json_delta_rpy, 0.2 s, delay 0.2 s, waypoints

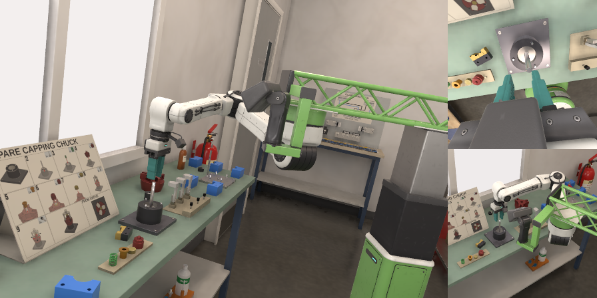R 768 -71 184, 1 -1 -100, -35 -94 0, 32. Base. Camera 626 1175 564, -6 -98 -20, -98 3 17

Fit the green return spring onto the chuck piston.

{"arm": {"position": {"x": 12.5, "y": 99.7, "z": 0.0}, "rotation": {"roll": 0.7, "pitch": 0.4, "yaw": 0.4}}, "base": {"forward": -0.7, "left": 0.2, "turn_left": 0.0}}
